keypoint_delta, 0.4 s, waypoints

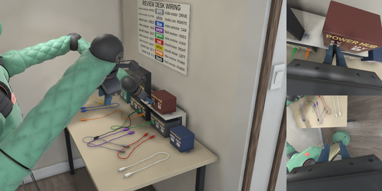R -129 344 811, -15 85 50, 51 50 -70, 30. L 35 703 1575, 63 71 31, 45 0 -89, 12. Base. Camera 890, -1 39 92, 100 1 0

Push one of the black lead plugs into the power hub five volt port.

R501500500 L500501500509498489497498514 B501500500
